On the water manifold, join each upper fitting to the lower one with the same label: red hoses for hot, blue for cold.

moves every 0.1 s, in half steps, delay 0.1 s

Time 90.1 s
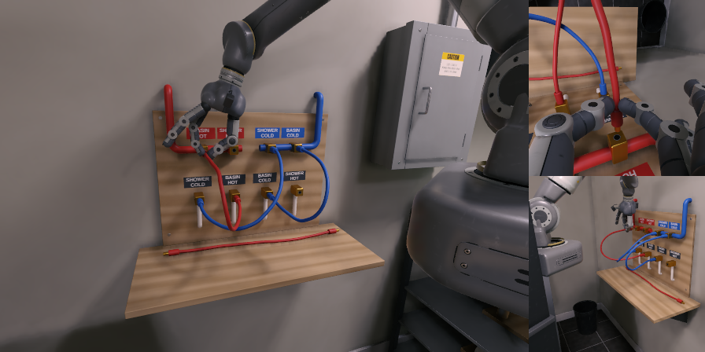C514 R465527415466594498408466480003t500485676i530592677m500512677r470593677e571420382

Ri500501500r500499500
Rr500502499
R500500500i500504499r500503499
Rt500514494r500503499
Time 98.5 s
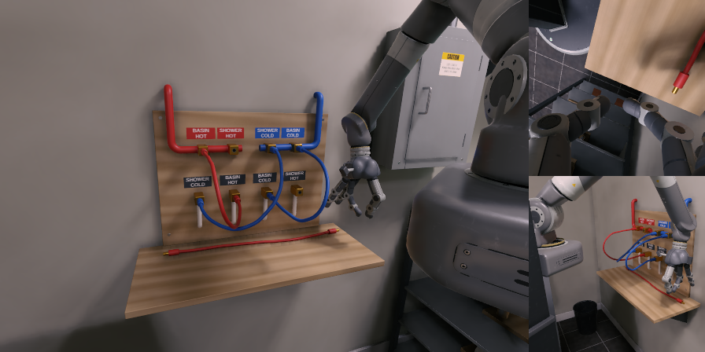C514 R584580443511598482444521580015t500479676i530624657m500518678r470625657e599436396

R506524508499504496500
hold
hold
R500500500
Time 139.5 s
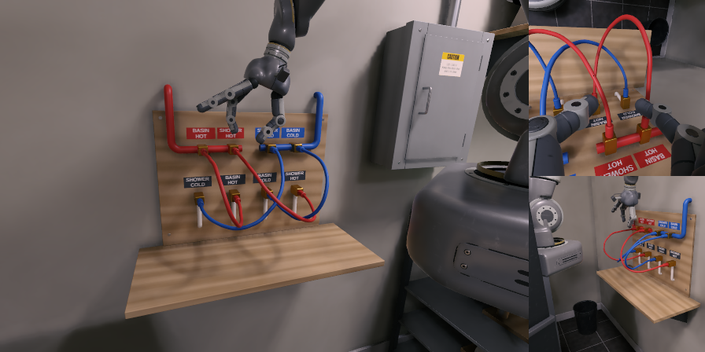C514 R493513408466594494410466473048t500463676i530625657m500535678r470623658e569401347

R522468418
R517476433
R511484454
R507490471
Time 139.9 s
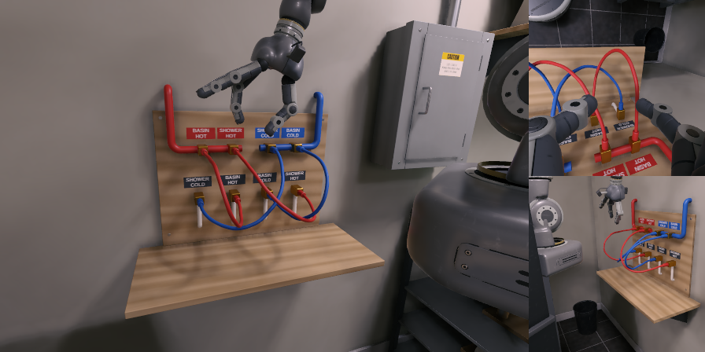C514 R498506392466594494410466473049t500462676i530625657m500535678r470625657e576397329

R504494486
hold
hold
hold
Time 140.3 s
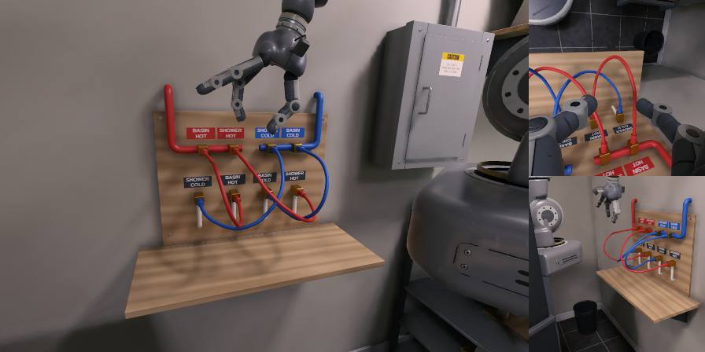C514 R498505389466594494410466473049t500462676i530625657m500535678r470625657e578396325

hold
hold
hold
hold
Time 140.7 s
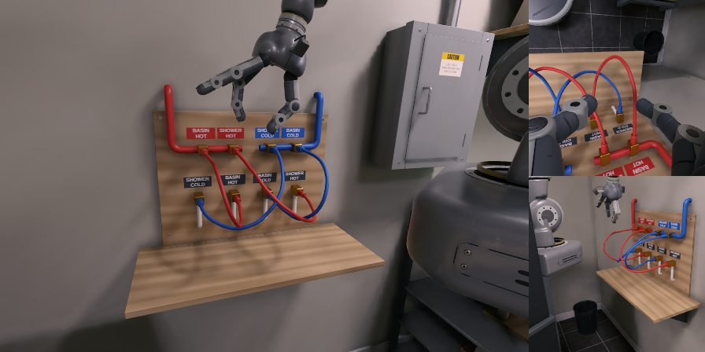C514 R498505389466594493410466473049t500462676i530625657m500535678r470625657e578396325

hold
hold
hold
hold
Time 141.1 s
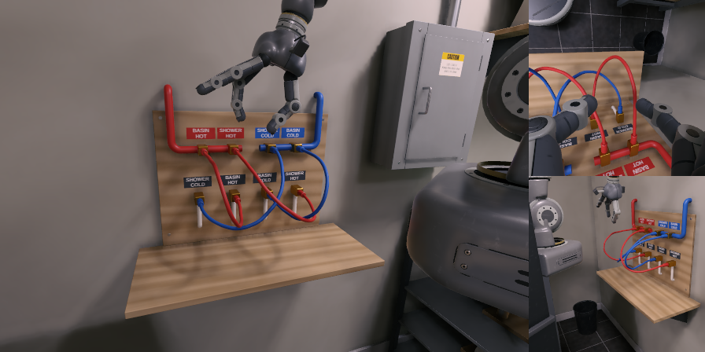C514 R498505389466594493410466473049t500462676i530625657m500535678r470625657e578396326

done
